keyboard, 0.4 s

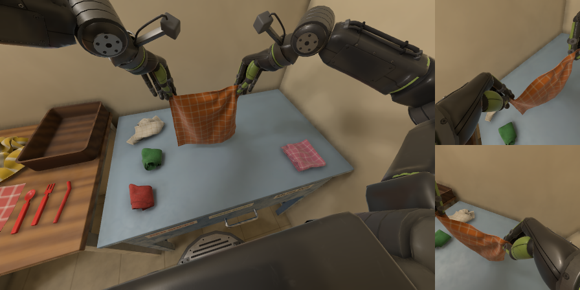R 67 270 432, -41 91 -12, -27 1 96, 0, tips 14 45 123, 22 51 126, 4 47 125, -12 46 122, -27 49 109. L -137 256 384, 18 98 2, 9 0 -100, 0, tips 14 -55 121, 24 -54 127, 5 -38 120, -12 -47 122, -28 -49 110. Base. Head -15 52. Camera 1375, 0 79 61, 100 0 0

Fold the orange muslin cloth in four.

R> d4 r6 w4 i1 l2 L> d1 f6 w1 i2 q8 l1
